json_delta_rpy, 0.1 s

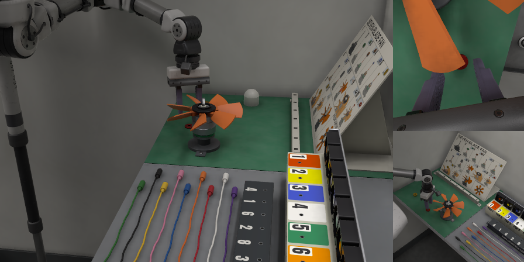R 666 133 876, 4 -12 -99, -94 -34 1, 40. Base. Camera 909 -1207 1437, -15 90 -42, 99 16 -1

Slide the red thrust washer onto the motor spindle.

{"arm": {"position": {"x": 0.1, "y": -0.1, "z": -10.7}, "rotation": {"roll": -0.2, "pitch": 0.3, "yaw": 0.8}}}
